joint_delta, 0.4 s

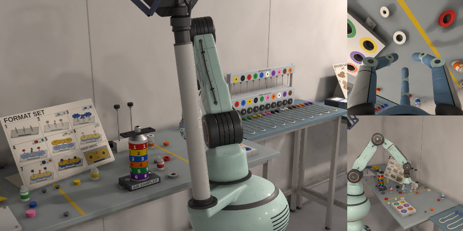R joints 41 22 111 9 41 -50, 332 -295 934, 1 0 -100, 100 6 1, 36, tips 0 -26 146, 22 13 146, -23 13 146. Torso joints 269. Base. Camera -763 1107 1539, 63 -73 -27, -76 -65 -2

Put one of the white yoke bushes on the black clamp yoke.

R518442675532389430501t500500500i500500500m500500500 B500500500
